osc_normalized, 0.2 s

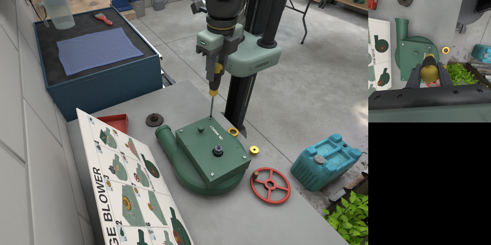R 395 378 295, 0 -1 -100, -98 -21 0, 32. Camera 704 757 629, -32 -59 -74, -87 50 -2

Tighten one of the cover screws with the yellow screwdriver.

[-0.001, -0.002, 0.004, -0.003, -0.002, 0.699, 1.00]
